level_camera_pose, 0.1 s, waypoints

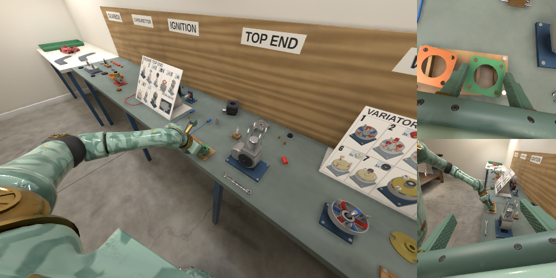R 332 207 72, -77 12 63, 56 -36 75, 110. L -33 522 471, 47 77 42, 67 0 -74, 62. Base. Camera 559, 0 70 71, 100 0 0
R583552268423512563556464575110 L492630368547577542567500426062 B500500500

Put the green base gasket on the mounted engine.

L499609364547577543568500426056 B500499500
